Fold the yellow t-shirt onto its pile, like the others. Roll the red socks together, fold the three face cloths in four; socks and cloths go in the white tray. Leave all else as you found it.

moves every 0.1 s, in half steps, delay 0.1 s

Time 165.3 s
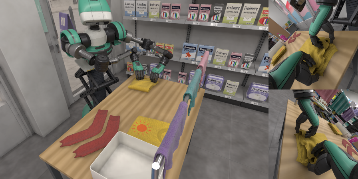C533 R512663542502600496541496409031t515524624i521570625m504570625r487569622l472572609e445612502 L541662531497600497580504560030t515476624i521431625m504431625r488433621l472430609e531618620

R502504494i500495500m500496501r500494500l500495500 L497504498t500495500m500504500r500505500l501506500
R503504495t500504500i500496500m500497501l500495500 L495504497t500495500i500504500m500504501
R503504495t500504500i500496500m500497501r500494500l500495500 L497506498t500495500i500505500m500504501r500505500l500505500
Rt500505500i500495500m500496500r500494500l500495500 L497506498t500495500i500505500m500504501r500505500l500505500
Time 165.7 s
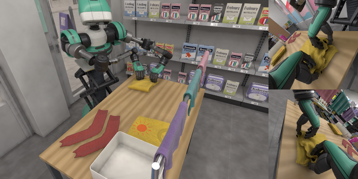C533 R513663540502600496541496409022t515528624i521565625m504564625r487562622l472565609e445612501 L540662531497600497580504560020t515471625i521436625m504436625r488438622l473436609e531619620

R499506497t500505500m500496501r500494500l500495500 Lt499495500i500505500m500505500r500505500l500505500
R501506498t500505500i500496500m500496501r500494500l500495500 L500506500t499495500i500505500m500505500r500505500l500505500
Rt500505500i500495500m500496501r500494500l500495500 Lt499495500i500505500m500505500r500505500l500505500
Rt500505500i500495500m500496500r500494499l500495500 Lt500494500i500506500m500505500r500505500l500505500
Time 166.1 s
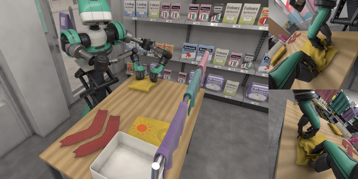C533 R513663540502600496541496409012t515533625i521561625m504560625r487555622l472559609e444612501 L540662530497600497580504560010t515466625i521441626m504441625r488444622l473442609e531619619

Rt500506500i500494500m500495500r500494499l500495500 Lt500494500i500506500m500505500r500505500l500505500
Rt500506500i500494500m500495500r500495500l501495500 Lt500493499i500507499m500505500r500505500l500506500
Rt500507499i500493499m500496500l501494500 Lt500492499i500508498m500506499r500505500
R499506502t500508499i500496499m500495500 Lt500491499i500508498m500501499
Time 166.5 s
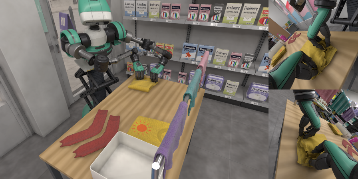C533 R513663540502600496541496409004t515537625i521557627m504555625r487548622l472553609e444612501 L540662530497600497580504560002t515463625i521446626m504445626r488450622l472449610e531619619

Rm500495500 Lt500493498i500504499m500502499
Rt500504499i499498499m500494500 Lt501487496i499507498m500503499
Rt500510497i499493498m500498499 Lt501482493i499510496m500505498
Rt501516495i499490497m500497498 Lt501481493m500506498
Rt502521493i499488496m500496497
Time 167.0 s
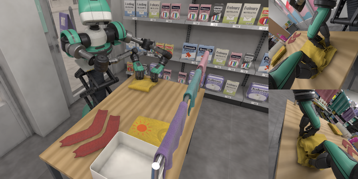C533 R513663540502600497541496409001t515537626i521555626m504553626r487547622l473549609e444612501 L540662530497600497580504560000t515460625i522447626m504446625r488453622l472451609e531619619

Li498511496
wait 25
R500502500 L503502499
R500498500 L503498499
R500494500 L503494499
R500488500 L502488501
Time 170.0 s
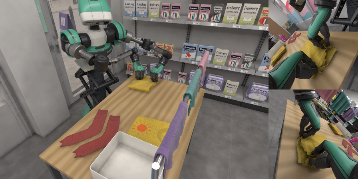C533 R513663540502600497541496409001t515538626i521554626m503553626r487547622l473549609e445612501 L540662530497600497580504560000t515460625i521447626m504447625r488453622l472451609e531619619

R498484499 L500484500
R498480499 L498480499
R498478496 L498476496501500498500
R498476496502500501500 L496472495
